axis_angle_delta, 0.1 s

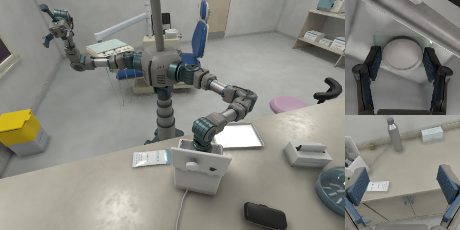R 450 -242 539, 69 67 -27, 65 -74 -17, 96. L 462 468 134, -1 -1 -100, 71 -70 0, 61. Base. Camera 851 576 773, -64 -38 -67, -49 87 -3

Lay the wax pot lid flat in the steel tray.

right position: 0.0 0.0 0.0
left position: 0.1 -0.1 2.3; rotation: 0.50 -0.87 -0.03 0.1; gripper: 5.1
base: 0.0 0.0 0.0
